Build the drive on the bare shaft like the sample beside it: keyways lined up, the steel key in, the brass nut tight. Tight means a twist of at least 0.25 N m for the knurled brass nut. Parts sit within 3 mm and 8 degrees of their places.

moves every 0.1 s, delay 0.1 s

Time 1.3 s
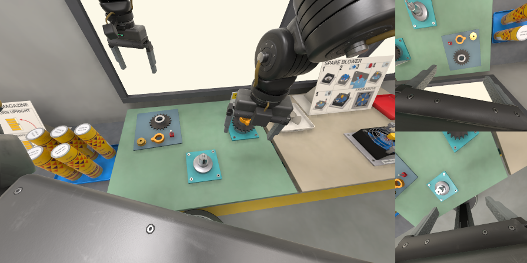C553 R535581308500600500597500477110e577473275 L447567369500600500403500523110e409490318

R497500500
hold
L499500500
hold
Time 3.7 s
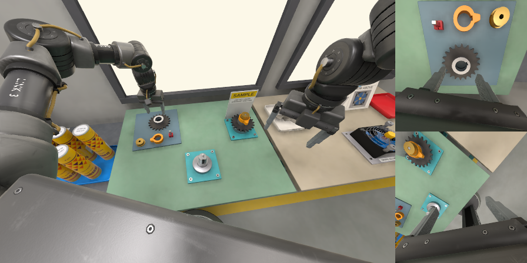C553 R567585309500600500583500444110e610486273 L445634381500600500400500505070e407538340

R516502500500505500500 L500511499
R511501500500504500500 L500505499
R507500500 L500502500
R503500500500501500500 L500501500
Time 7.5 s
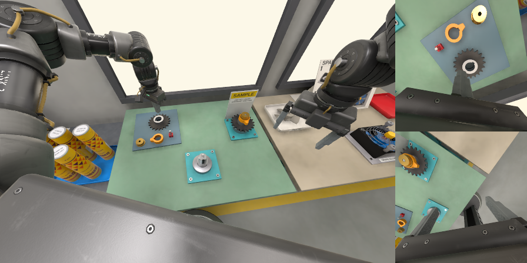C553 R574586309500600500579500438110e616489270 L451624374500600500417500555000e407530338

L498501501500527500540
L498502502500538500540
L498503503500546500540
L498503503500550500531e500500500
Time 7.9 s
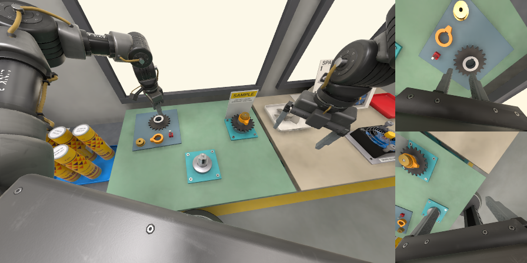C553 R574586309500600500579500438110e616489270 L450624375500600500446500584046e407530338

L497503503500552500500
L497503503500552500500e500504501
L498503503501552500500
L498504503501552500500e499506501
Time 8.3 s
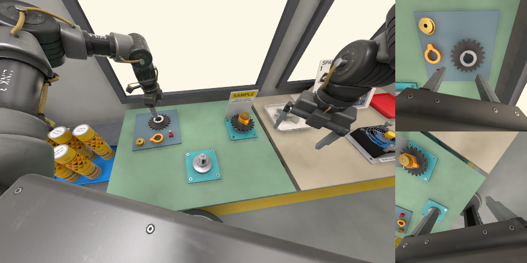C553 R574586309500600500579500438110e616489270 L449626376500600500515500599070e408530338

L498503503500552500500e501503501
L497503502500552500500
L497502503500552500500e499502500
L498503503500553500500
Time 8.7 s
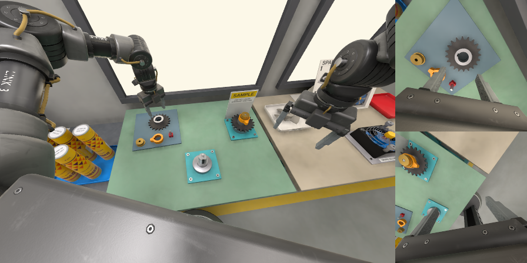C553 R574586309500600500579500438110e616489270 L448627377500600500570500571070e408531339

L497503503500552500500e499506501
L497503503500553500500
L497504503500552500500e499506501
L498504502500552500500e501503501
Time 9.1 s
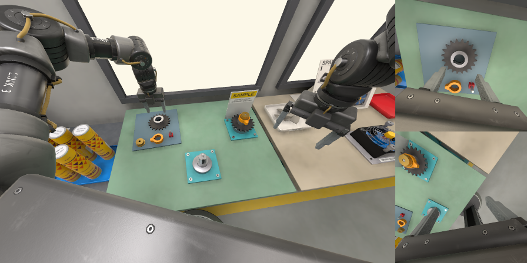C553 R574586309500600500579500438110e616489270 L447628378500600499600500496070e407532339

L498504502500552500500e500505501
L497504503500553500500e499502500
L497506503500553500500e499507501
L497508503500551500500e499507501
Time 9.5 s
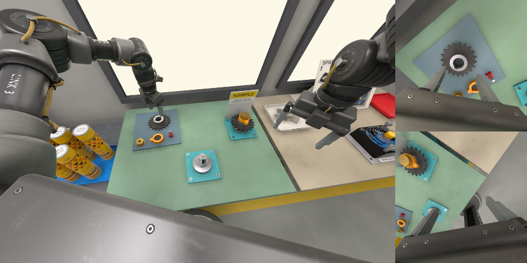C553 R574586309500600500579500438110e616489270 L446630379500600500578500437070e408534339

L498509503500548500500
L498509503500543500500e500506501
L499509502500535499500e500507501
L498510501500527500500e500507501
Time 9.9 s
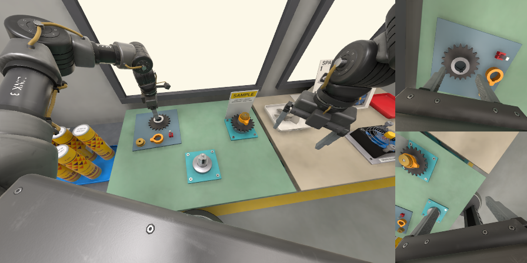C553 R574586309500600500579500438110e616489270 L445634381500600500516500401070e408537340

L498510500500518500500e502503501
L500509500500511500500e501504501
L500506501500505500500
L500503500
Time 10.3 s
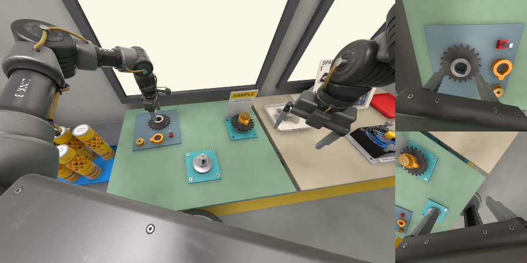C553 R574586309500600500579500438110e616489270 L445638381500600500492500400070e409539340

L500501500
hold
hold
L500507499
L499514499
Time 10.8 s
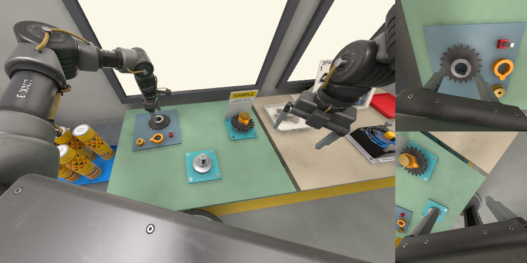C553 R574586309500600500579500438110e616489270 L445638381500600500492500400070e409539341

L499521499
L500524500
L500521499
L500514500500500500460
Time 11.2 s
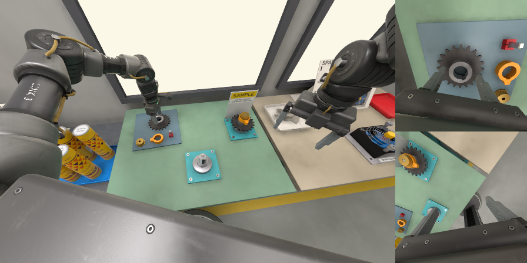C553 R574586309500600500579500438110e616489270 L444646381500600499492499400070e410544341

L500508500501500500460
L500504500501500500460
L500501500500500500460
L500501499499500500490
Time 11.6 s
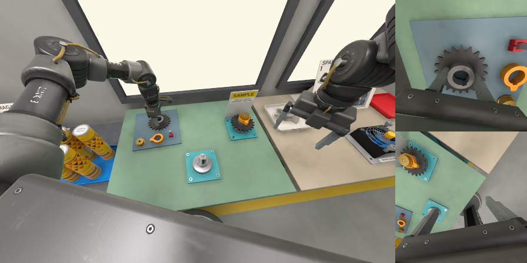C553 R574586309500600500579500438110e616489270 L444650381500600500492500400055e410547342

L500501499499500500490
L500501499499500500490
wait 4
L500493499
L500484499
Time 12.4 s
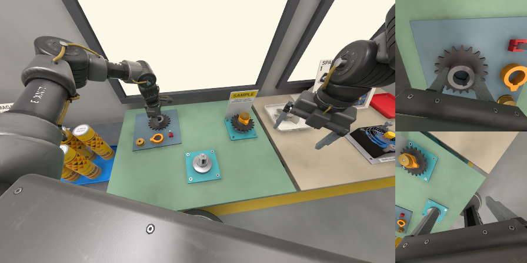C553 R574586309500600500579500438110e616489270 L444650381500600500492500400055e410547342

L501466500
L503452498501499500500
L509443491501496500500
L517446481500492500500
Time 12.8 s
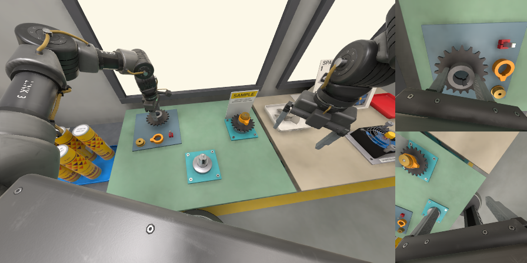C553 R574586309500600500579500438110e616489270 L445637380499600500493500400055e409540340

L527456472500487500500
L534467464500483500500e504481497
L538477459500480500500e508485499
L540483457500479500500e514490502
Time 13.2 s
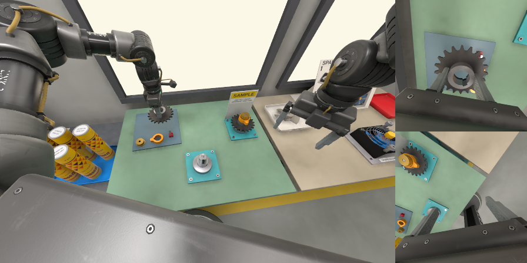C553 R574586309500600500579500438110e616489270 L456621368499600500513500401055e408530338

L542488455500479499500e521493504
L542492455500479499500e528485503
L542495455500479500500e533486504
L542495455500478500500e537492505
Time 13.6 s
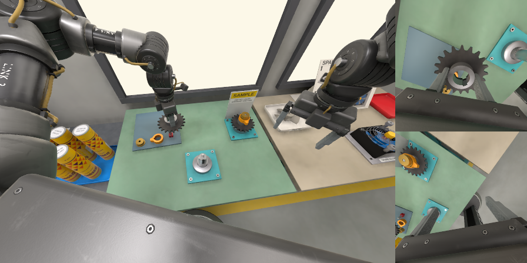C553 R574586309500600500579500438110e616489270 L472618351500600500541500409055e415526339

L542497454499478500500e540496505
L542497454499479499500
L541497455500479500500
L541498455500479500500
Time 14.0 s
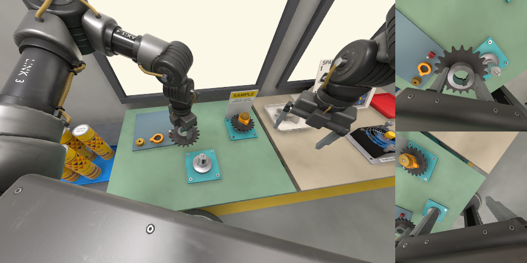C553 R574586309500600500579500438110e616489270 L486617335500600500564500423055e431523341

L538503458500481500500
L533508464500483500500
L524514474500488499500
L514517484500492499500
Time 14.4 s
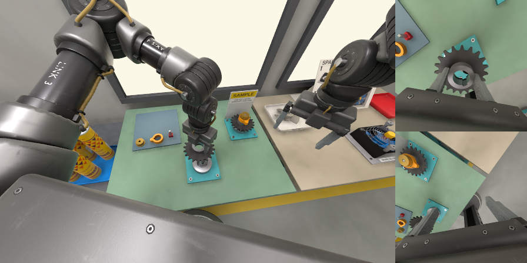C553 R574586309500600500579500438110e616489270 L502620317499600500583501445055e450525341

L506516492e513512500
L501511497e507509500
L500505499e502504500
L500501500500500500500e500501500
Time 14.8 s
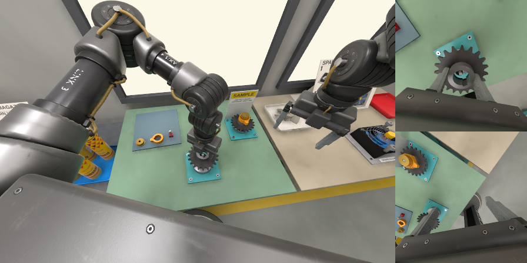C553 R574586309500600500579500438110e616489270 L505626314500600500586500449055e457531341

Le501499499
hold
hold
hold
L499501499
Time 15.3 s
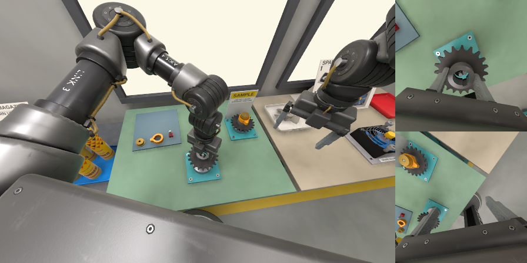C553 R574586309500600500579500438110e616489270 L505627314500600500586500449055e457532341

L498504499
L498508499
L499512499
L500517499
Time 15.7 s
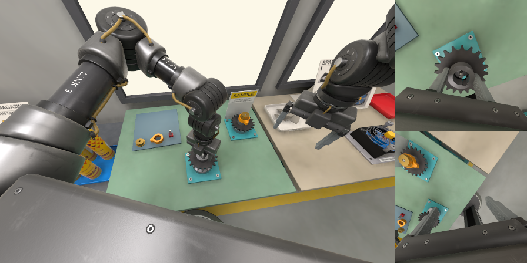C553 R574586309500600500579500438110e616489270 L505630314500600500586500449055e457534342

L500520499
L500517499
L500512499
L500506499
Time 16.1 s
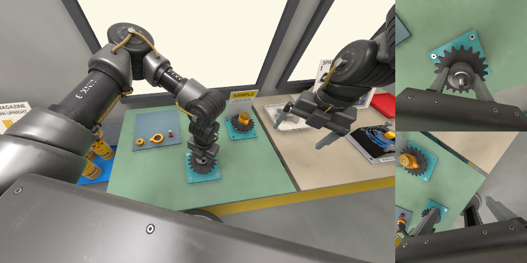C553 R574586309500600500579500438110e616489270 L505638314500600500586500449055e458541342

L500504499500500500515
hold
hold
hold
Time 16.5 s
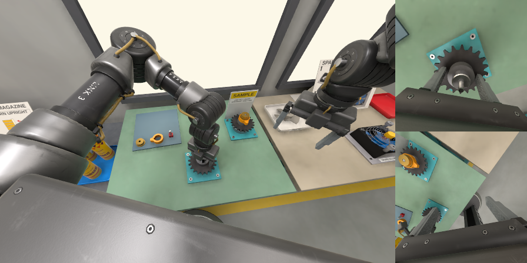C553 R574586309500600500579500438110e616489270 L505639314500600500586500449070e459543343

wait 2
L500493500
L499485500
L496473502500501500500e493474498
L491464505500503500500
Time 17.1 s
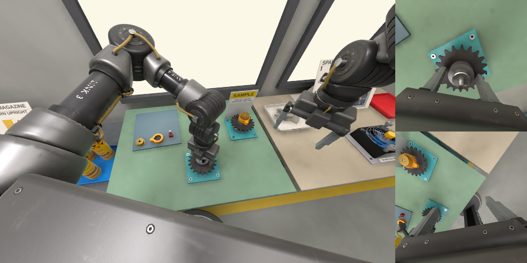C553 R574586309500600500579500438110e616489270 L505637314500600500586500449070e458540342

L479464513500507500500
L466472520499512500500
L457483526499515500500
L452492529500517500500
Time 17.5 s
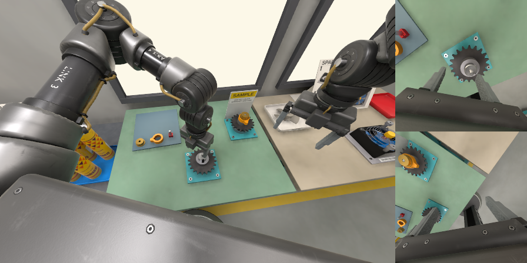C553 R574586309499600500579500438110e616489271 L497624319500600500581500441070e447529343

L451500530500517501500
L451503530500517501500e445501495
L452505530500517500500e446503492
L452507530500518500500e450505490
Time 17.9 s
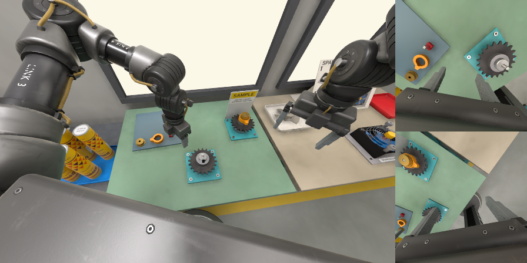C553 R574586309500600500579500438110e616489270 L481622330500600500567500426070e424528342

L452511529500518500500e454510489
L454514528500517500500e459510488
L459519525501515500500
L467521521501512501500
